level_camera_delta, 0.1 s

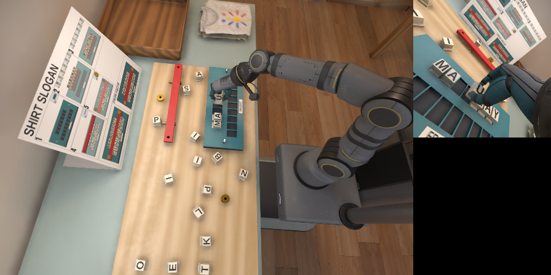R 87 666 421, 1 100 1, -100 1 7, 11, tips 13 22 105, 13 54 105, 6 37 55. Base. Camera 739, 6 93 37, 100 -7 0

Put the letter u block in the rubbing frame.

R500507500500500500489t500507498i501493498m500500501 B500500500
